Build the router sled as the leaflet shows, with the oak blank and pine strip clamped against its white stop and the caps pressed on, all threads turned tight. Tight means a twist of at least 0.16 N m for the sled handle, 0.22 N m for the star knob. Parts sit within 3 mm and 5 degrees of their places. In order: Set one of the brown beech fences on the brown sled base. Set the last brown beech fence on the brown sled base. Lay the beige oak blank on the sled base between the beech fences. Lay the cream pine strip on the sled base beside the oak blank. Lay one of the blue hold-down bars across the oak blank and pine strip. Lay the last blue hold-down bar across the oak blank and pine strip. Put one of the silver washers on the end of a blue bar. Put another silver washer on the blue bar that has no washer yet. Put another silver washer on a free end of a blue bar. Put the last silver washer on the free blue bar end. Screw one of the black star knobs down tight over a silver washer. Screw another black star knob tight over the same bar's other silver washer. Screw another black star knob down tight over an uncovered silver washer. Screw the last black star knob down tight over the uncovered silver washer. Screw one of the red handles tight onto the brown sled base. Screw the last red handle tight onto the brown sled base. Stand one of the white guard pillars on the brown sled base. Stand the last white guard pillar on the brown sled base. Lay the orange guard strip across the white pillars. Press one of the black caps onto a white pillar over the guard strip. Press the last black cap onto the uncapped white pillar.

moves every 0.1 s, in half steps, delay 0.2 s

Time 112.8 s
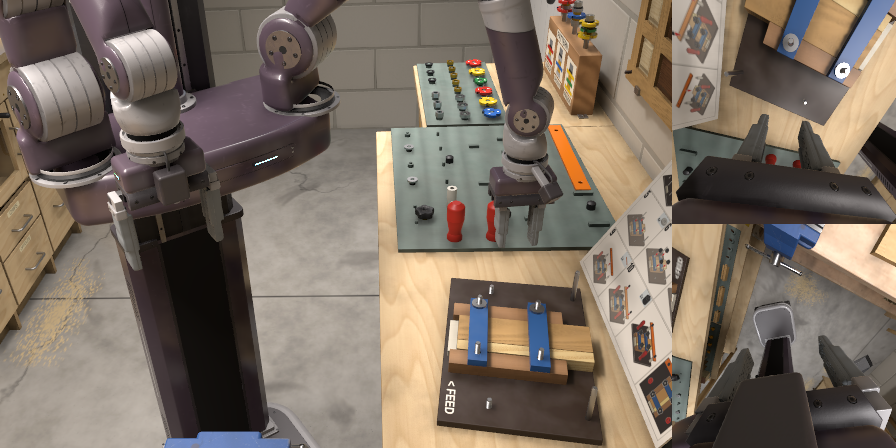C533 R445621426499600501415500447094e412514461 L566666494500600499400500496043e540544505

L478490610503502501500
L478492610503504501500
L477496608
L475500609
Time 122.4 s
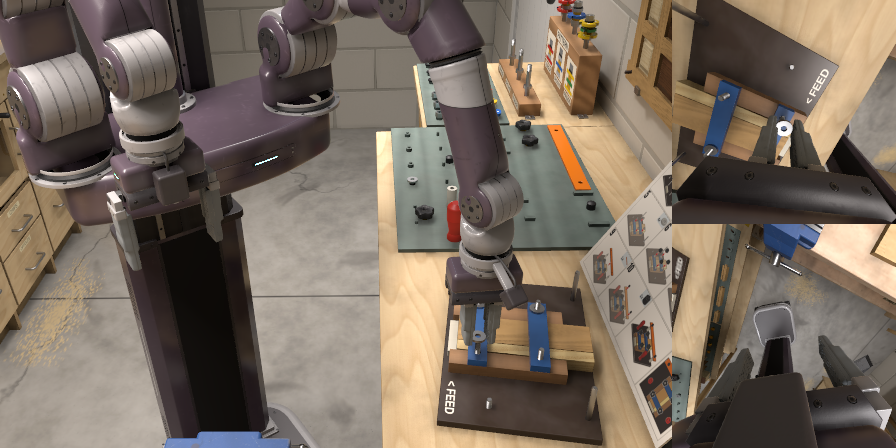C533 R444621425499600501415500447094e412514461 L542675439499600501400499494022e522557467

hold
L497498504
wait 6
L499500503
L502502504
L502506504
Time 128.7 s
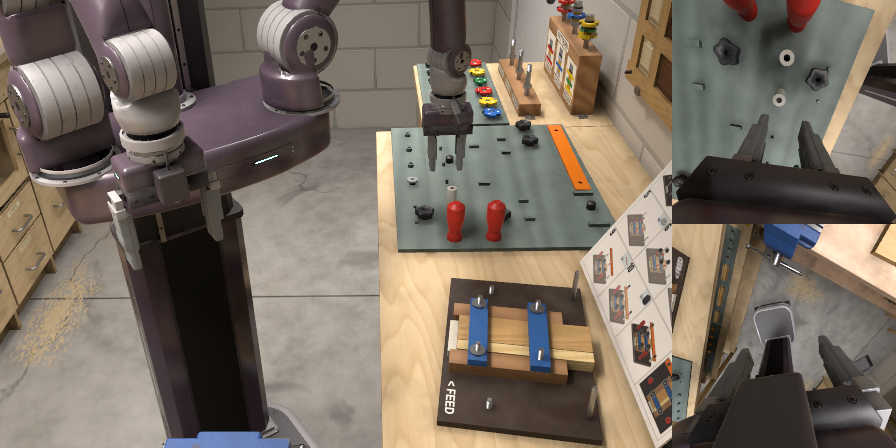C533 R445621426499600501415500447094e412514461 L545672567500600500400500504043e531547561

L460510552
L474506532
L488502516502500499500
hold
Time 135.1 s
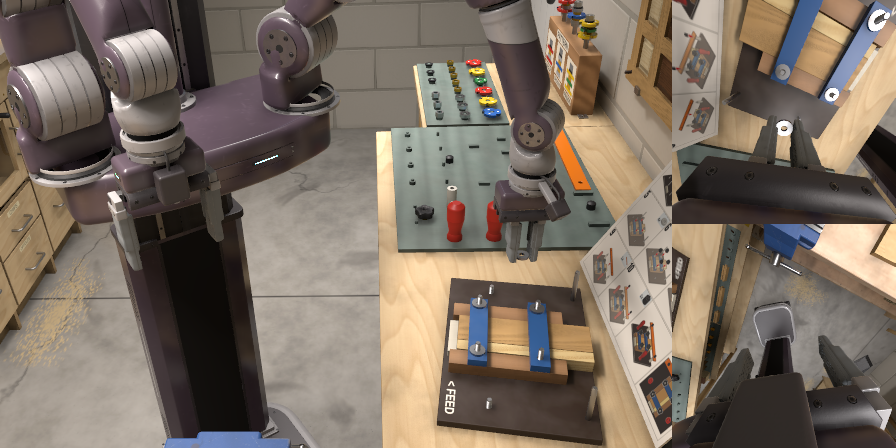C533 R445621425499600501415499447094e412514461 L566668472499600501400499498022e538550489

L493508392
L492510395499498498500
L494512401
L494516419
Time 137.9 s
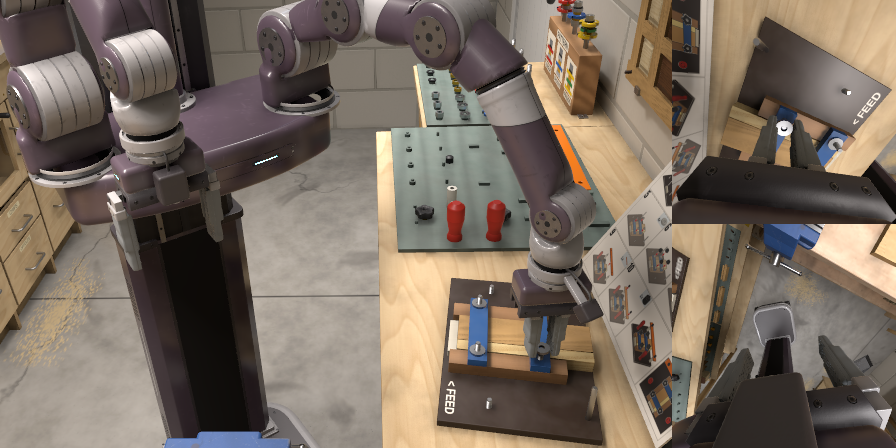C533 R445621425499600501415500447094e412514461 L565679435499600501400499494022e533569469

hold
L498502501
L498508501
L498508501
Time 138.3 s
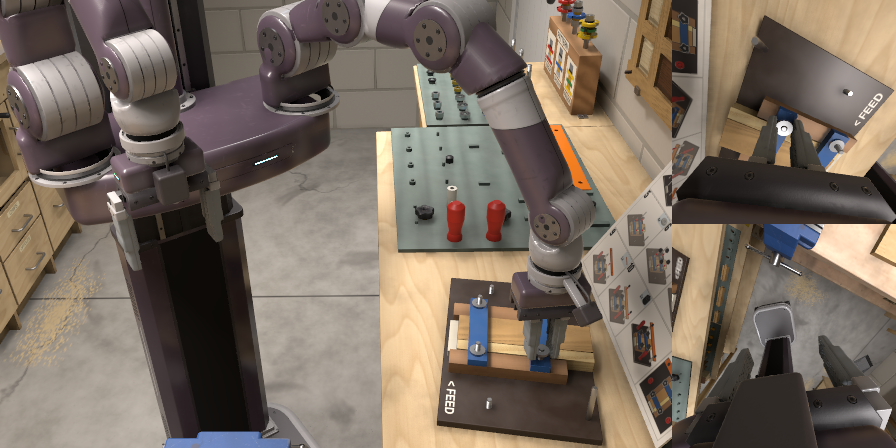C533 R444621425499600501415500447094e412514461 L565680435500600501400500494022e533570469

L498506501
hold
hold
hold
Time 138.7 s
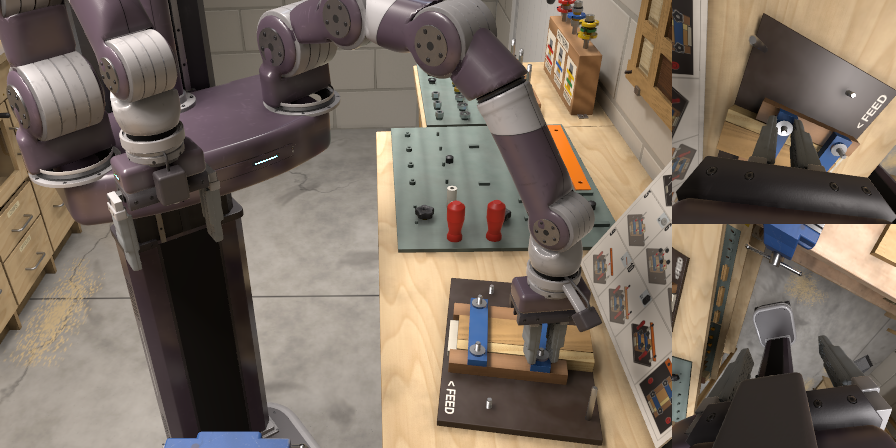C533 R445621425499600501415500447094e412514461 L565682435500600501400500494022e533571468

L498498501500500500514
hold
hold
hold
hold
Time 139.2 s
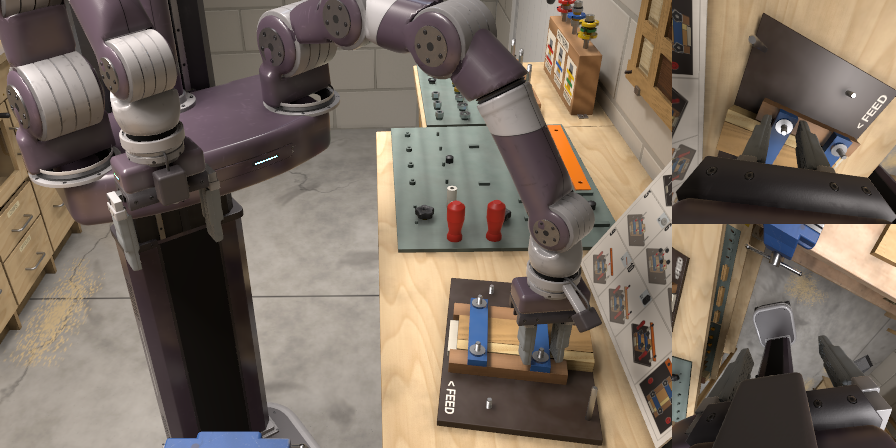C533 R445621425499600501415500447094e412514461 L565682435499600501400500494036e533572468

hold
L499490503
L498480505
L501470518
L505462534499498498521
L508464560500496500500
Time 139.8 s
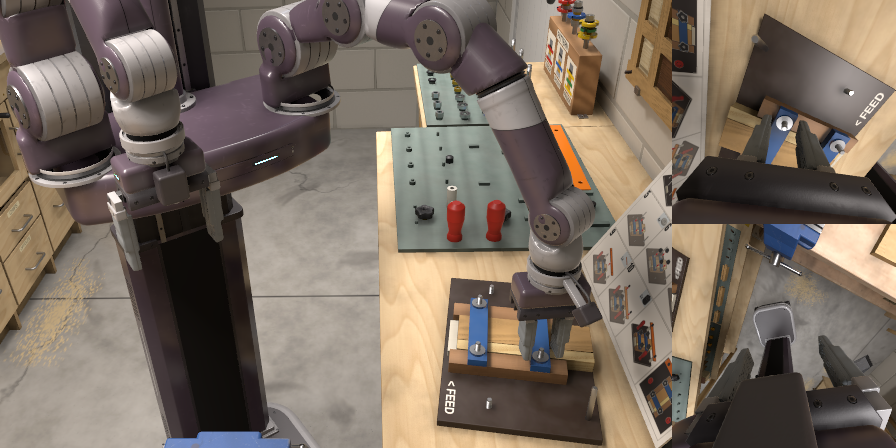C533 R445621425499600501415500447094e412514461 L565678437500600501400500494036e533568470

L513470582500494500500
L517476598500492500500
L517482607500492500500
L518486609501492502500
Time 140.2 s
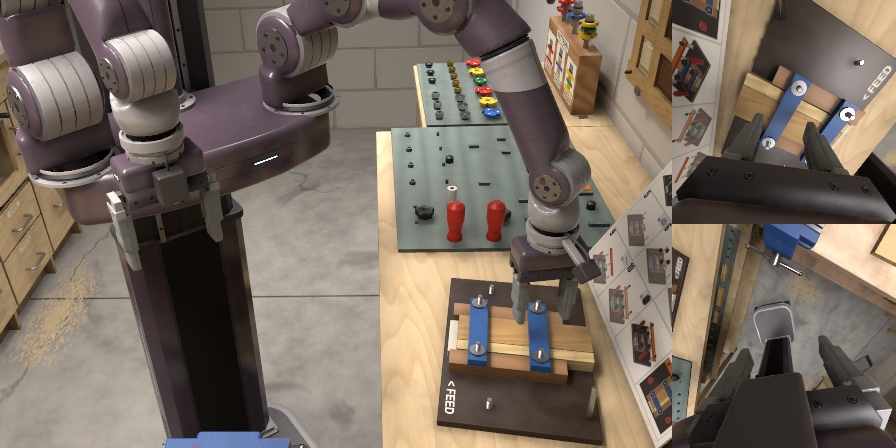C533 R444621425499600501415500447094e412514461 L568672453500600500401500490057e536557479

L518486609503492501500
L518486609502492499500
L518488609502492499500
L517488609502492499500
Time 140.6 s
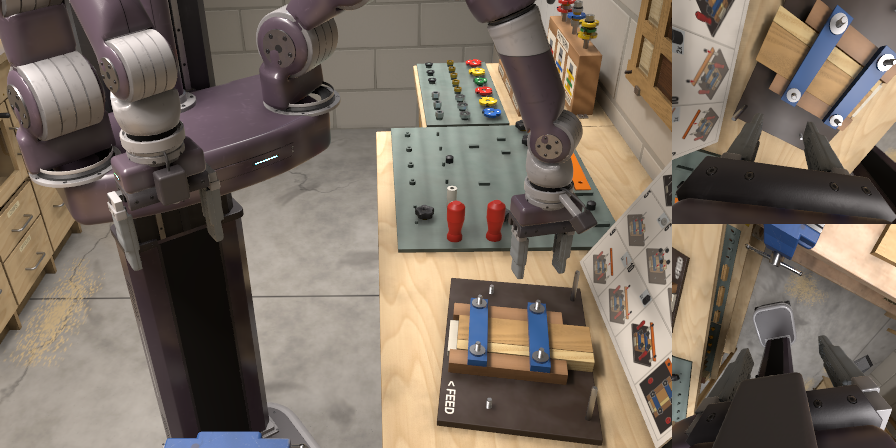C533 R445621426499600501415500447094e412514461 L573669476500600499401500484057e541551493

L518488611503492501500
L519486610503492501500
L519488610502492499500
L518488611502492499500
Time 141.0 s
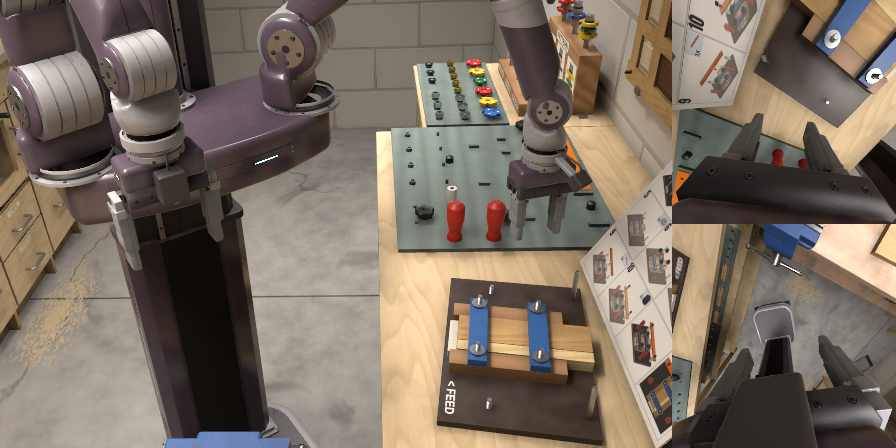C533 R445621426499600501415500447094e412514461 L577666500500600499402500478057e544548508

L517490609502492499500
L517496609502492499500
L518500611503492501500
L518506609503492501500
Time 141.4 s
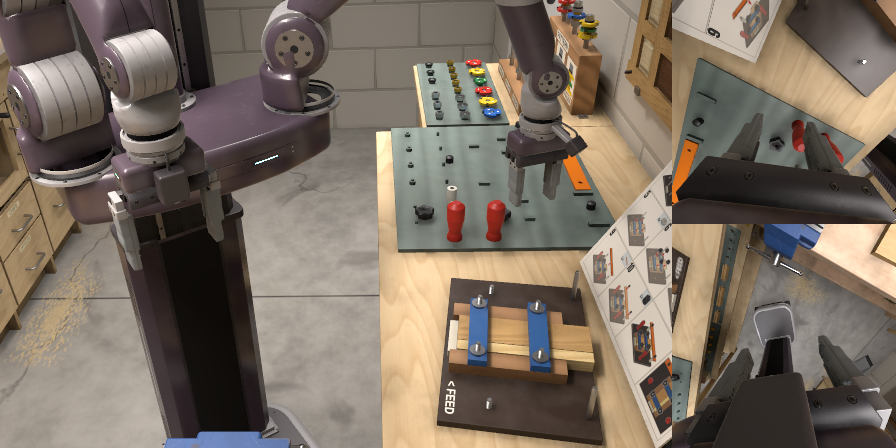C533 R445621426499600501415500447094e412514461 L581665523500600499404500472057e545547524

L518512609502492499500
L517518607502492499500
L517520607502492499500
L518522609502492499500
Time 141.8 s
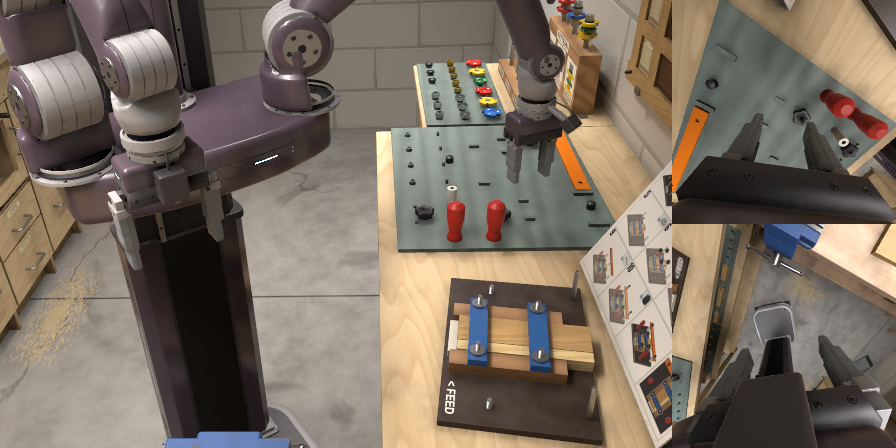C533 R445621426499600501415500447094e412514461 L585668547500600499406500467057e547552539

L517522607502492499500
L517520598502492499500
L513516586503492501500
L510512563
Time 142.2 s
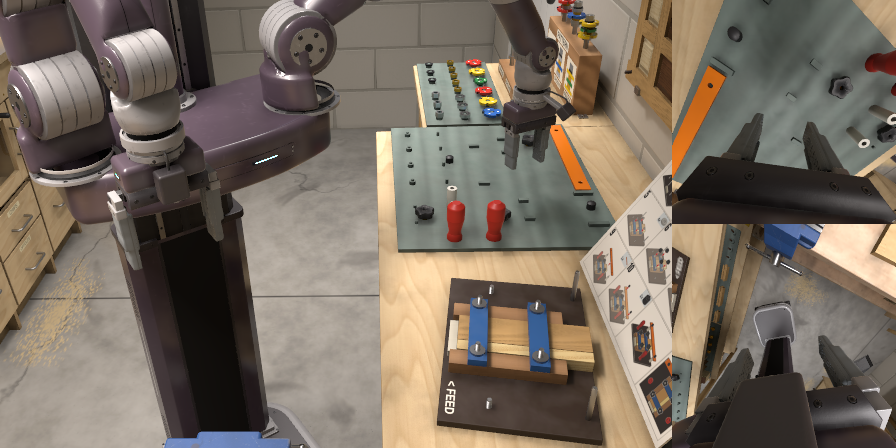C533 R445620426499600501415500447094e412514461 L590673569500600499408500461057e548562552

L507506537502498499500
L502502517
hold
hold
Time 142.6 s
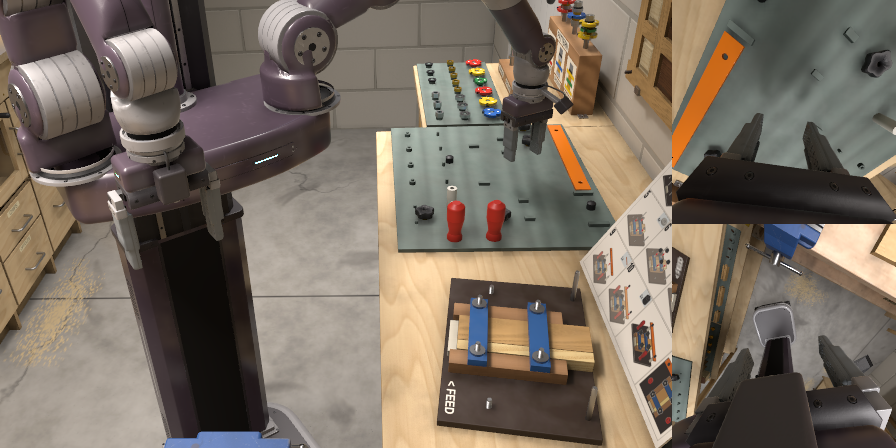C533 R445620426499600501415500447094e412514461 L591675579500600499409499459057e548567557

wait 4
L499498498
hold
hold
hold
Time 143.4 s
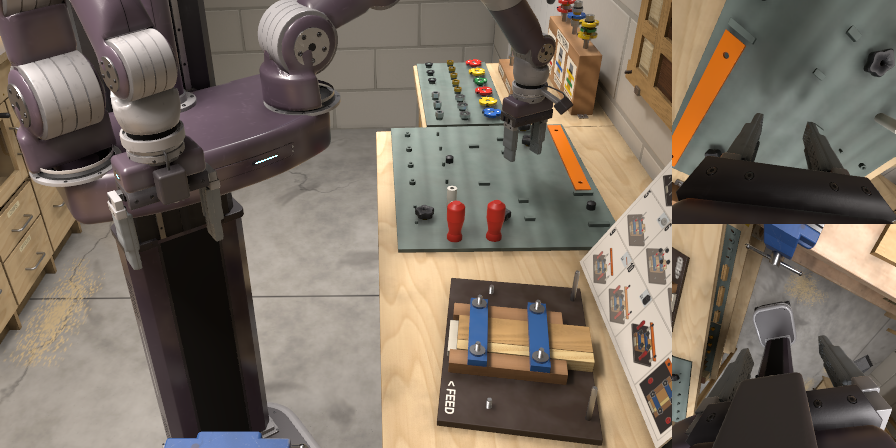C533 R445621426499600501415499447094e412514461 L591675578500600500409500459057e548567557

B498502499
B491506496
B480512492
B470519489
B462525486
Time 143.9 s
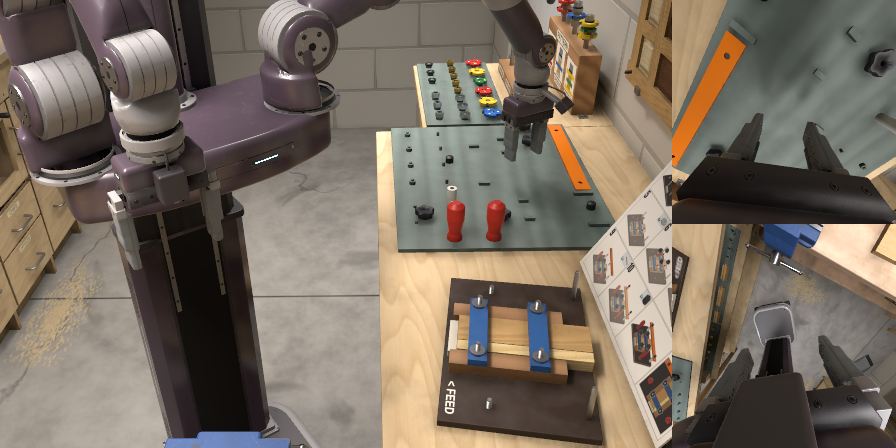C533 R444621427499600501415500448094e411514466 L592675579500600500409500460057e548568561

B455529483
B450532480
B447535479
B447536479
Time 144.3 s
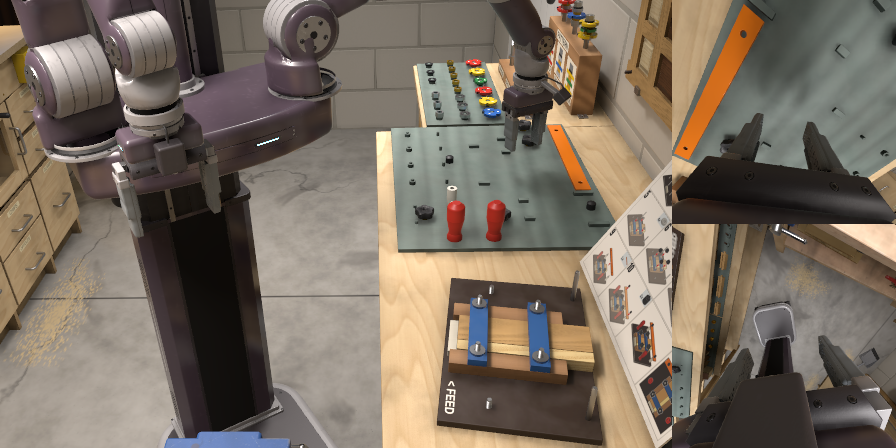C533 R441620450499600501412499452094e409514490 L596675594500600500407500464057e551568577

B448535480
B451533481
B456529482
B463524485
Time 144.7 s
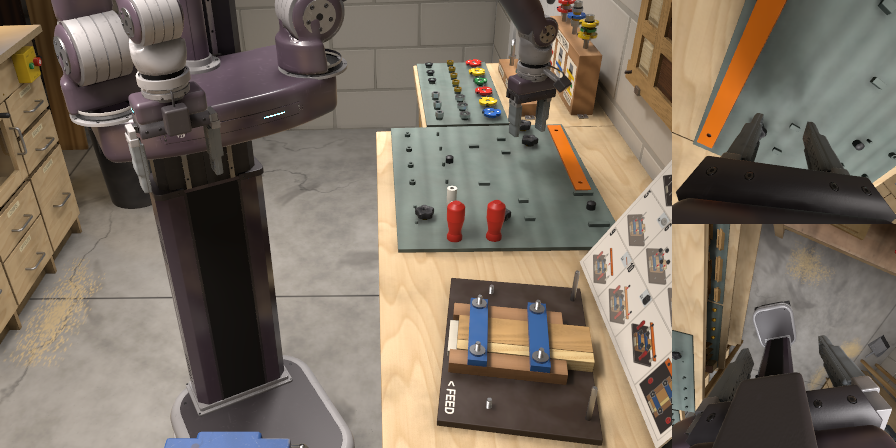C533 R438620477499600501410499457094e410514518 L602675611500600500405500470057e557567597

B471519489
B480513492
B490506496
hold
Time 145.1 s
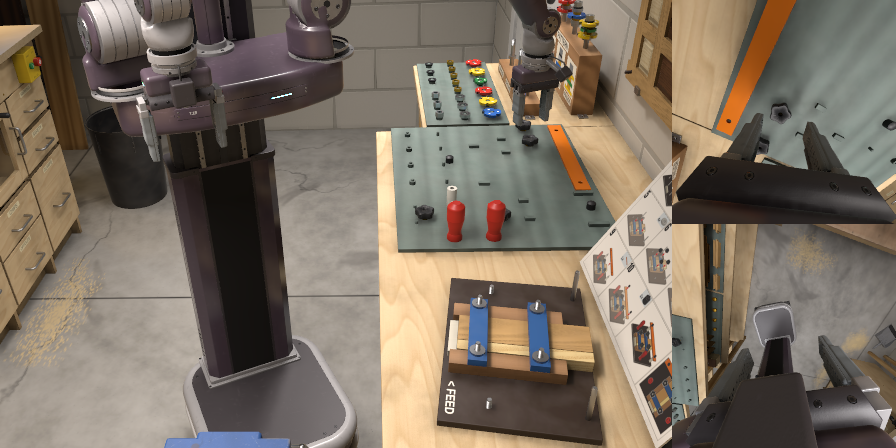C533 R437620495499600500408499461094e410514535 L606675623500600500404500474057e560567608

hold
hold
hold
hold
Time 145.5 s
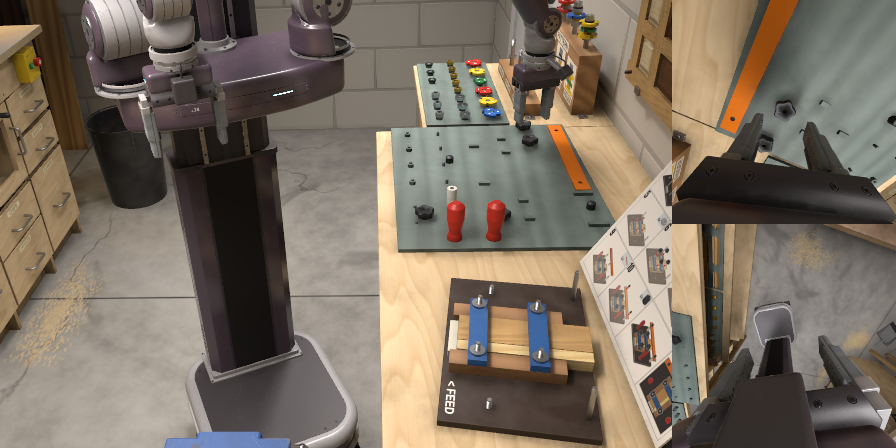C533 R437621496499600501408500462094e410514536 L607675622500600500403500474057e560567609

hold
hold
hold
hold
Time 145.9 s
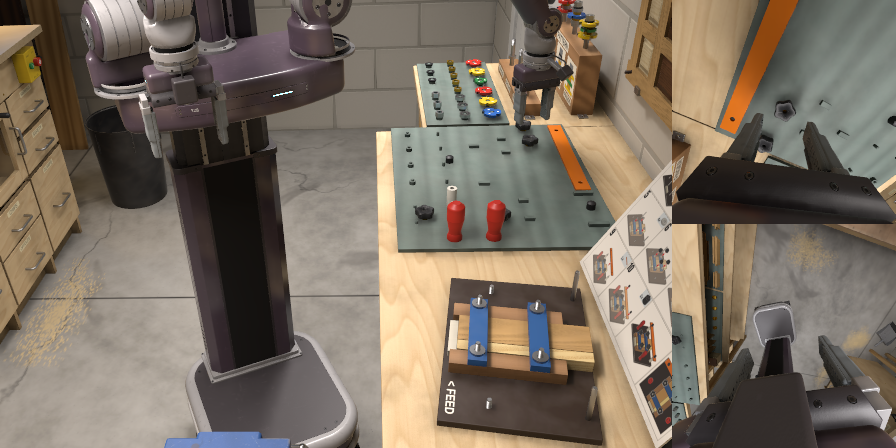C533 R437620496499600501408499461094e410514536 L607675623500600500403500474057e560567609

hold
hold
hold
hold
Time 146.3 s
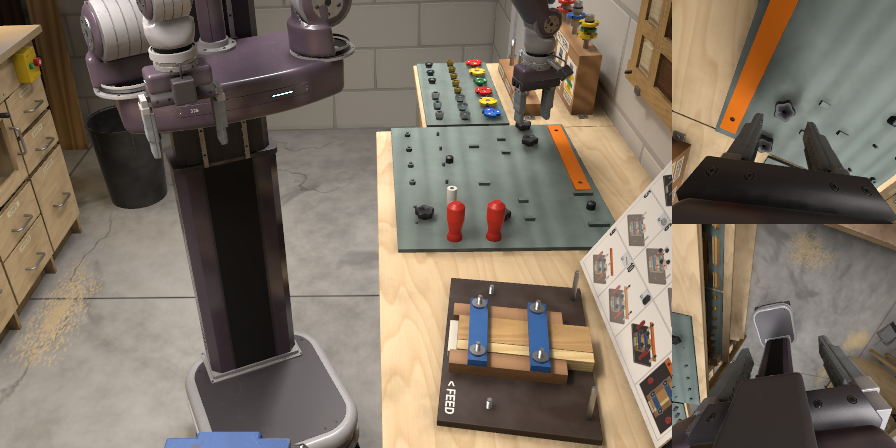C533 R437621496499600501408499462094e410514536 L607675623500600500403500474057e560567609

hold
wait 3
L499508498
L498520496
L498536496
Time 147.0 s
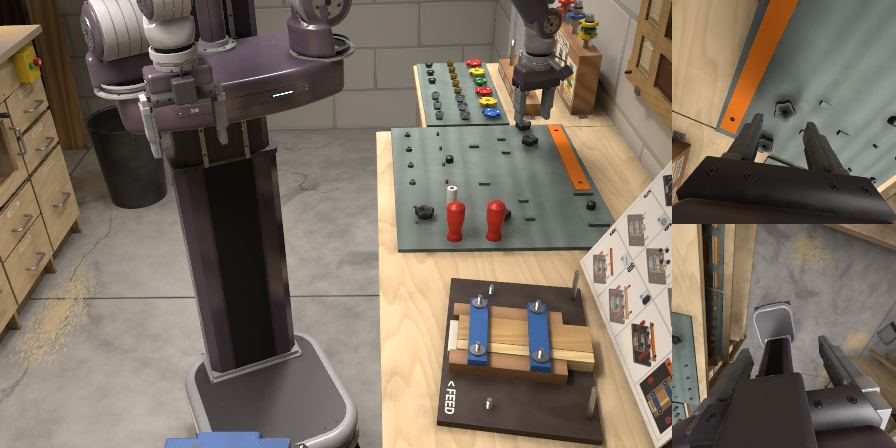C533 R437621496499600501408499462094e410514536 L607676623500600500403500474057e560568609

L498548496
L499544498
L499534498
L497522499
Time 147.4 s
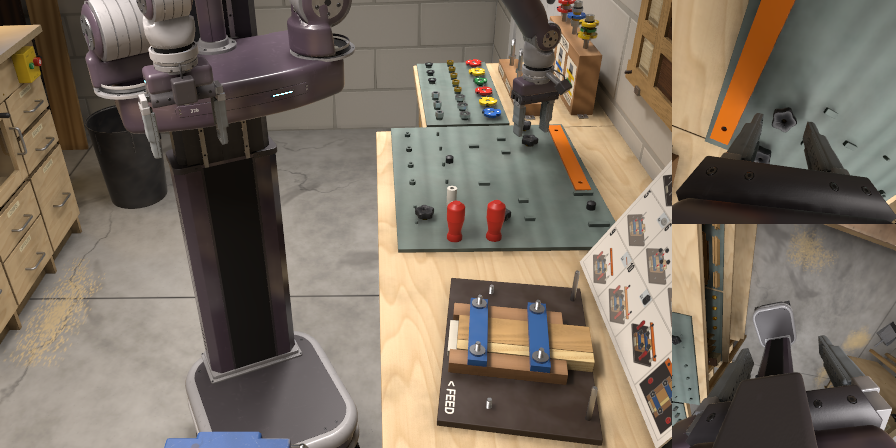C533 R437621496499600501408499462094e410514536 L607685622499600500403499474057e562576609

L497512499
hold
hold
L498498501500500500460
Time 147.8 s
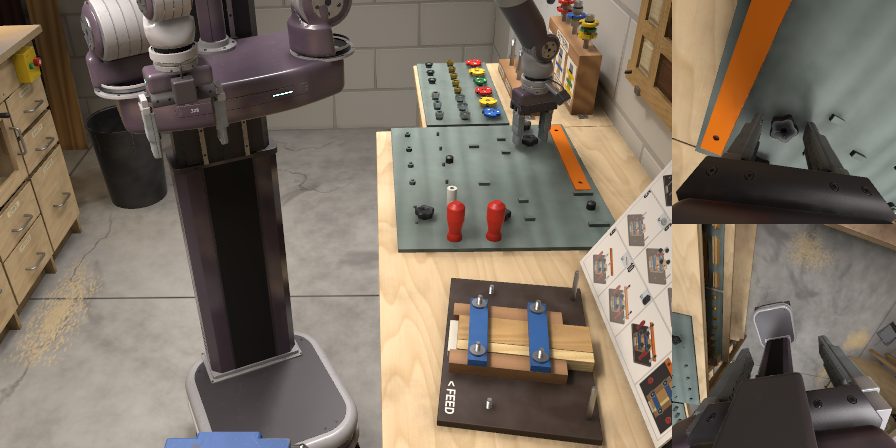C533 R437621496499600501408499462094e410514536 L607689622500600500403500474057e562579609

L498498501500500500460
L497498499500500500460
L497496499500500500490
L497496499500500500490
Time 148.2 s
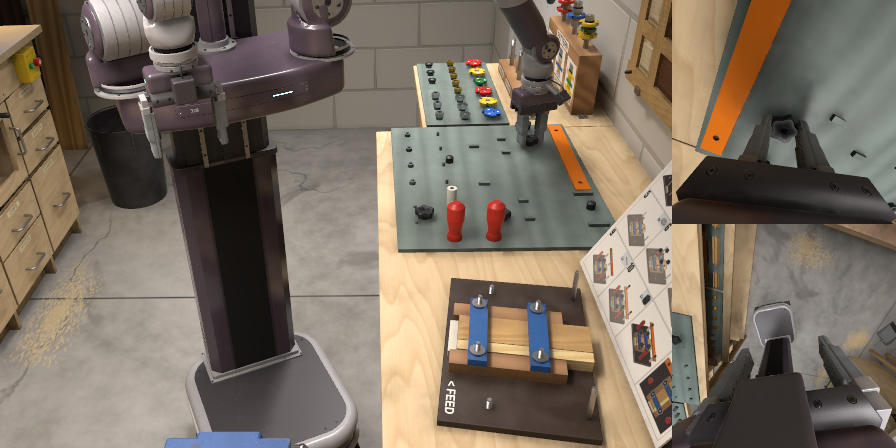C533 R437621496499600501408499462094e410514536 L607689622500600500403500474035e562579609

L498498501500500500490
hold
hold
hold
